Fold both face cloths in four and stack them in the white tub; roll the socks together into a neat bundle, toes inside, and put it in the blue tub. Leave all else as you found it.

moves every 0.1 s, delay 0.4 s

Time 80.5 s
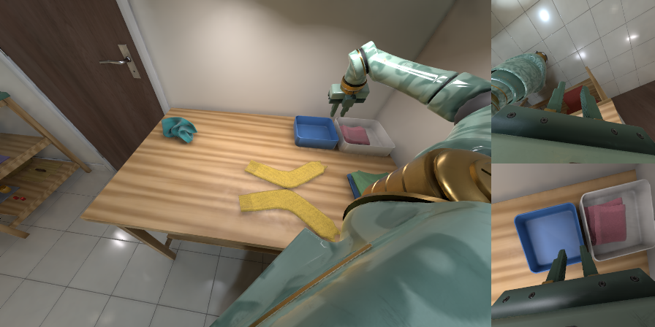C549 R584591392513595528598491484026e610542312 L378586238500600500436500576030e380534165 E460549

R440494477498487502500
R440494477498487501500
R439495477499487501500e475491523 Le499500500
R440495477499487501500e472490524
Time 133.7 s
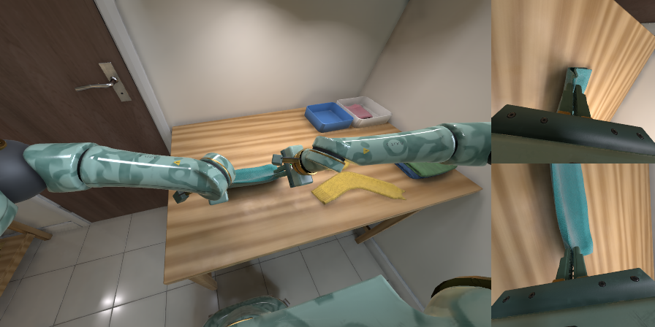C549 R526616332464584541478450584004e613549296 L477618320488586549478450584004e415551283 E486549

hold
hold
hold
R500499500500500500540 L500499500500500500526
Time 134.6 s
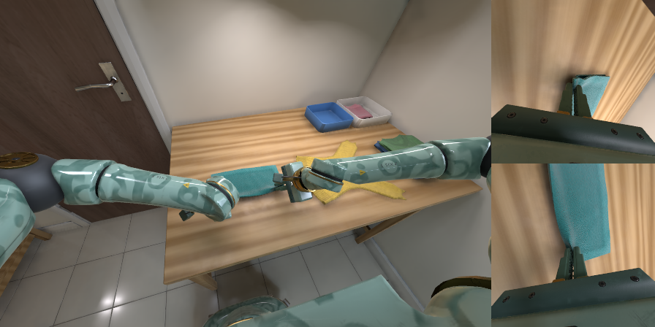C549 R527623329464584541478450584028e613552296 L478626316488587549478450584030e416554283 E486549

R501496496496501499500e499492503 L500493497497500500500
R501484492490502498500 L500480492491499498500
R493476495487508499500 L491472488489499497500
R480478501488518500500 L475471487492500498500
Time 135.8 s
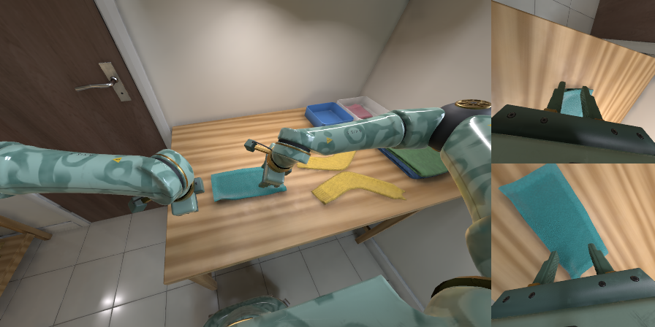C549 R509610332482593532530474592056e588547313 L455606307491593537476462589030e389538268 E486549

R469503493495525502500 L443482481487500497500
R469504492496524502500 L443482481487500497500
R469504492496523502500 L444482481487500497500
R471504492496522502500 L446483482488500497500
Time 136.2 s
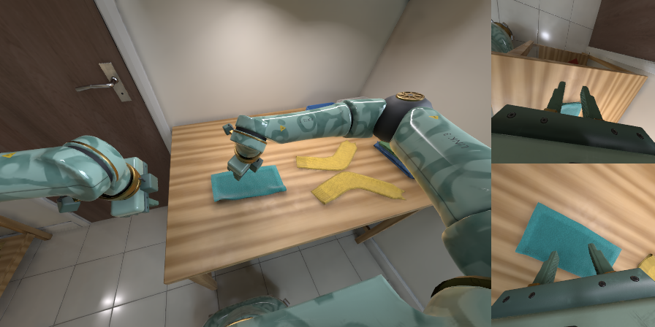C549 R493609333493595529569484571056e567549318 L432597301492595529476470592030e372534246 E486549

R475503493496519502500 L454485485490500498500
R481502495497514501500 L465489488492500499500
R489501497499509500500 L478493493494500499500
Re495497500 L490497497
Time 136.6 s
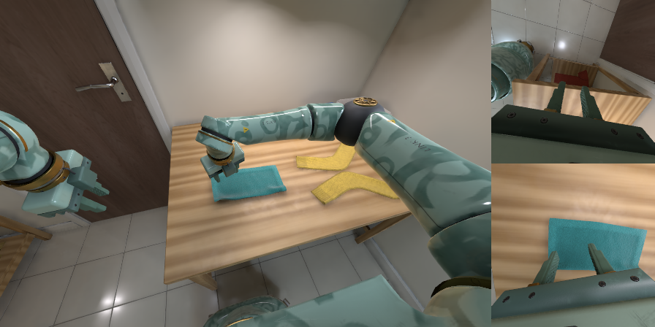C549 R480611330500597522590490543056e550552318 L408590293497599511475489596030e366533227 E486549

hold
L500499499500500501500
hold
R500507499500501501500
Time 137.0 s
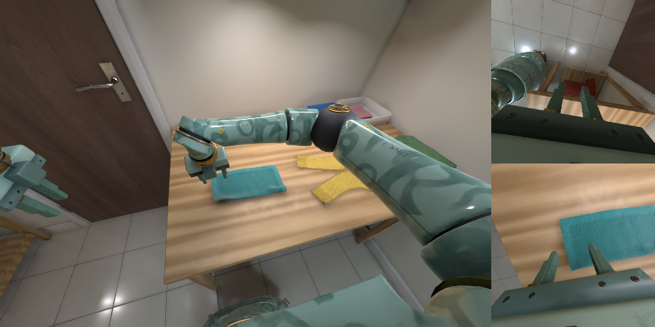C549 R473612328503598519597492525056e543553316 L395586289501600500475500597030e365533222 E486549

R501522499500503501500
R502531500500505501500
R501531501500505501500
R501523500500504500500
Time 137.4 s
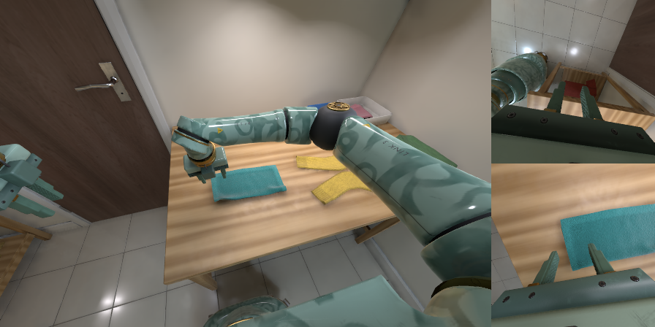C549 R473612328503598519597492525056e543553316 L395585288500600500475500597030e365533222 E486549

R501512499500502500500
R500505499
R500503500
hold
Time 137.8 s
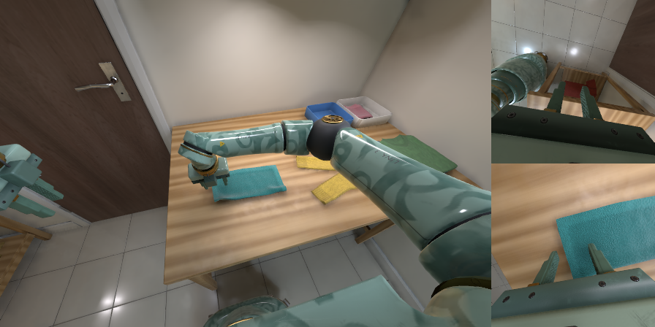C549 R473624328503598518598494518056e543561314 L395585288500600500475500597030e365533222 E486549

R500501500
hold
hold
hold
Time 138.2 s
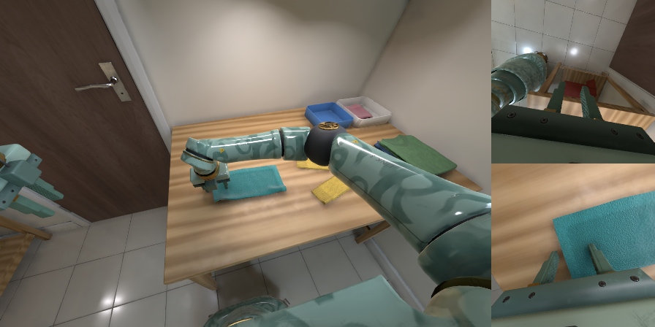C549 R473627328503598518598493517056e543562314 L395585288500600500475500597030e365533222 E486549

R500502499
hold
R500502500
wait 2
R500502500500500500460
R500502500500500500460
R500502499500500501460
R500503499500500501491
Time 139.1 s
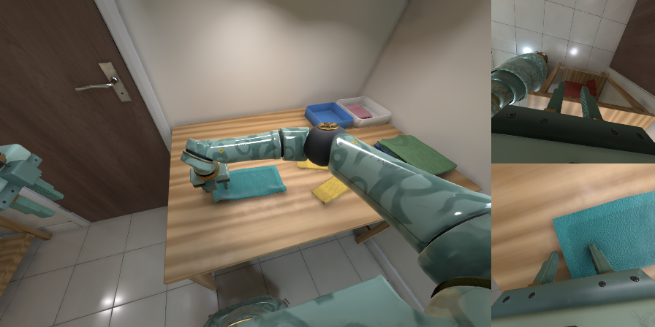C549 R473627328504598518598493517057e543562314 L395585288500600500475500597030e365533222 E486549

R500503499500500501491
R501504500500500500494
R501503500499500500494
hold
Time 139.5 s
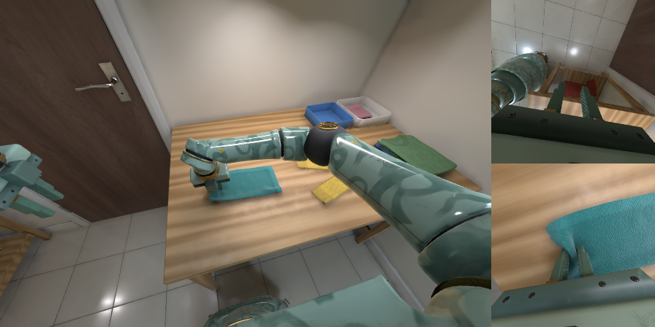C549 R473627328503598519598493517012e543562314 L395585288500600500475500597030e365533222 E486549

hold
R501503500
hold
hold
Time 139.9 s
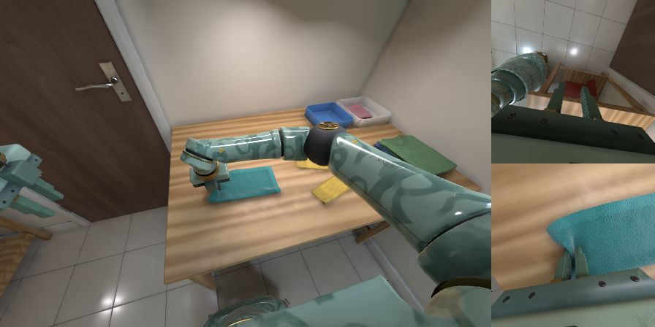C549 R473627328503598518598493517008e543562314 L395585288500600500475500597030e365533222 E486549

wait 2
R508489502500500501500e510487505
R517477503500500502500e521478509
R526469504499500504500
R531466505498500506500
R536468506498500509500
R540474506497500513500
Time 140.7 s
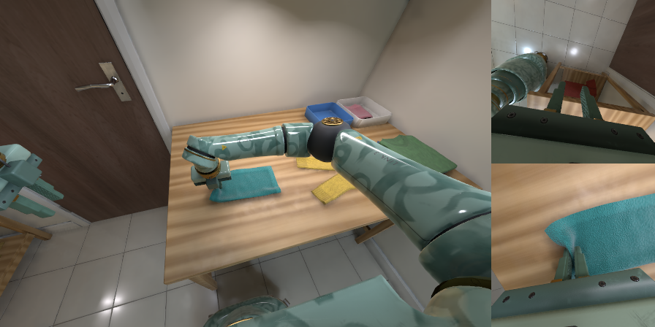C549 R476622329502598518598495517007e547557316 L395585288500600500475500597030e365533222 E486549

R541484506497500516500
R538493506497500517500
R535503506496500517500
R531510505496500518500
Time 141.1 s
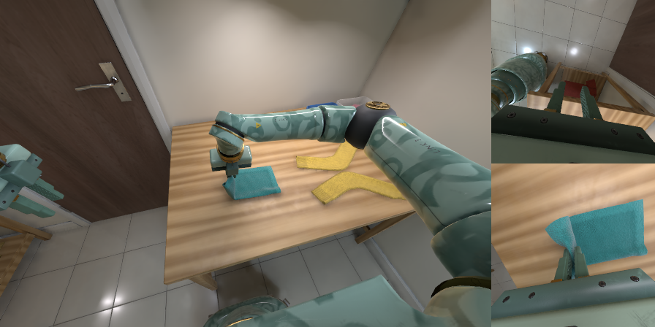C549 R491609331488598516598509518007e570553317 L395585288500600500475500597030e365533222 E486549

R528514504497500517500e545521468
R525515503497500516500
R521517502497500515500
R517519503498500515500
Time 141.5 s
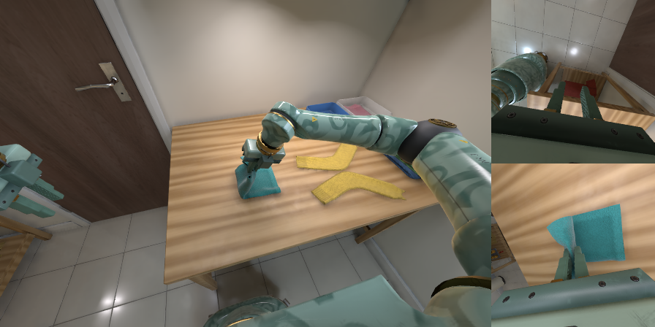C549 R505608334467594512594531517007e590557310 L395585288500600500475500597030e365533222 E486549

R514520502498500514500
R512518501498500512500
R507511501499501507500
hold
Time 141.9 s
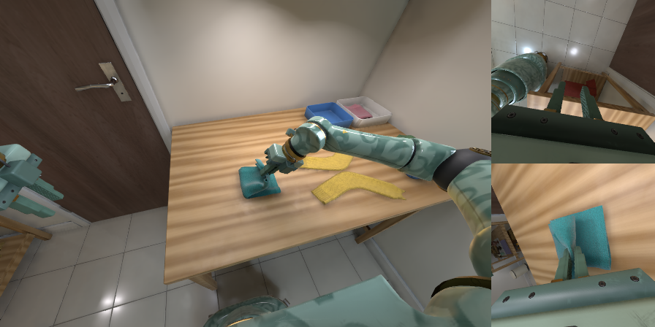C549 R516617336444582508582555515007e609566295 L395585288500600500475500597030e365533222 E486549

R500500500500500501500
hold
hold
R500499499500500500523
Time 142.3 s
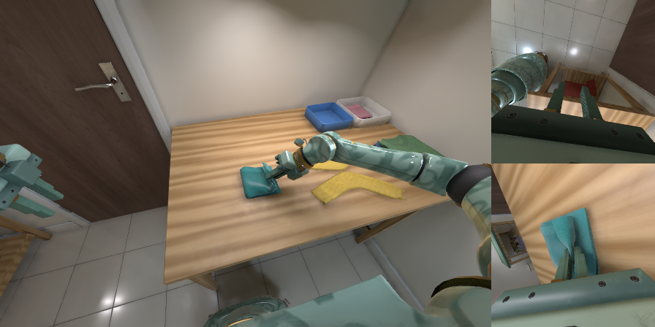C549 R519622337435575507576564513007e612568290 L395585288500600500475500597030e365533222 E486549

hold
hold
hold
R502499500500500499500
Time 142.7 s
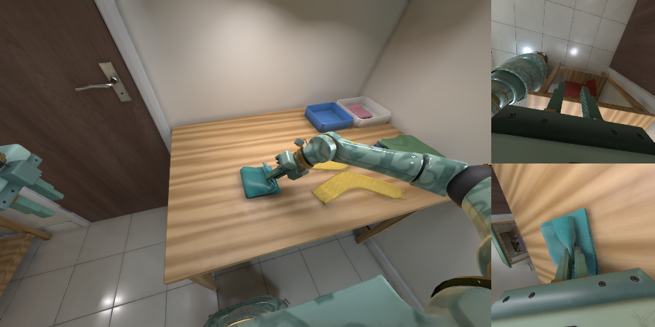C549 R519622337434575506575564514016e613568290 L395585288500600500475500597030e365533222 E486549

R513492502500500496500
R524484504501500493500
R525479503504500487500
R519479502507501480500
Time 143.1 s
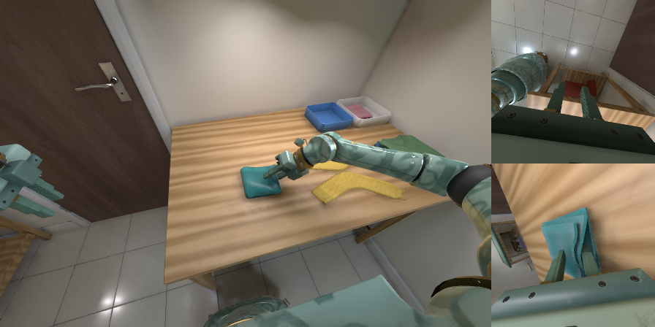C549 R520621337435576506576564514030e613568290 L395585288500600500475500597030e365533222 E486549

R506482501511502475500
R495486500513503474500
R492489499512503478500
R494491499509503483500
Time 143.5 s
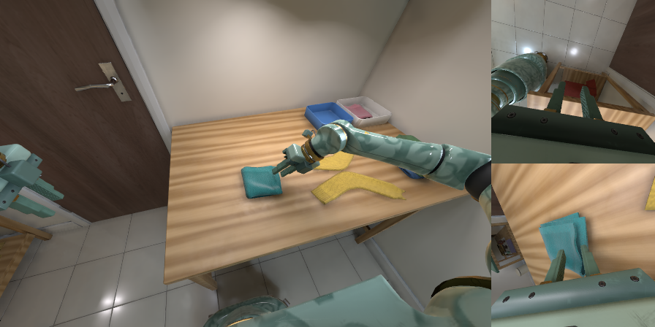C549 R529614338450586512586548516030e616561291 L395585288500600500475500597030e365533222 E486549

R497495499505501491500
R499498500502500497500
hold
hold
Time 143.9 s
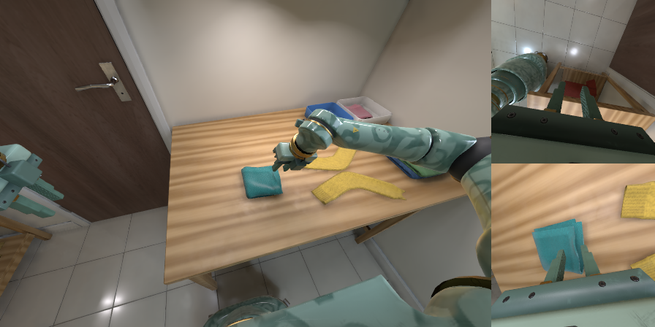C549 R527609338478594527597518518030e609558298 L395585288500600500475500597030e365533222 E486549

hold
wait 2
R499500499
hold
hold
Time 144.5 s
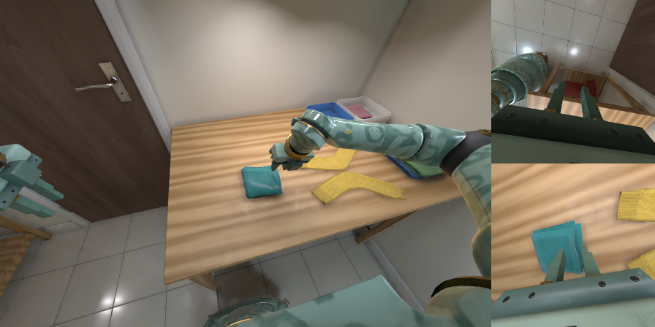C549 R527609338483594530598512517030e606557301 L395585288500600500475500597030e365533222 E486549

hold
R499505499500500500540
R498515498500501500540
R496524497500502500540
R496527497
R496527497500501500500
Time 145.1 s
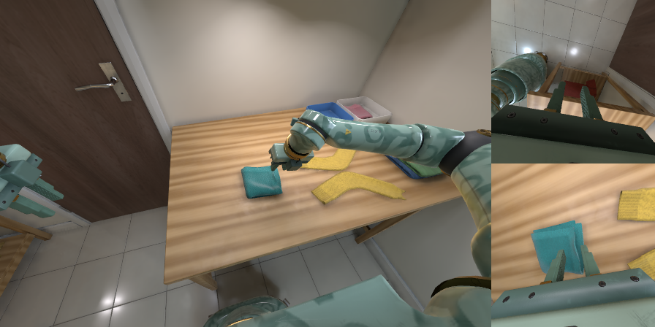C549 R526609338483594530598512517030e605557301 L395585288500600500475500597030e365533222 E486549

R496524497
R498517498
R499509499
R500505499
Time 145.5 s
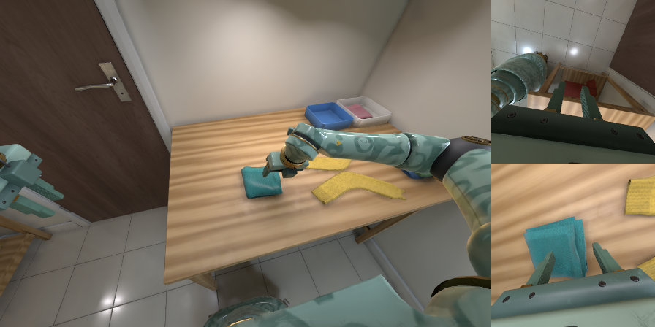C549 R525619337484594530598512515072e603563301 L395585288500600500475500597030e365533222 E486549

R500504499500501500500
hold
hold
R500502499500499499460
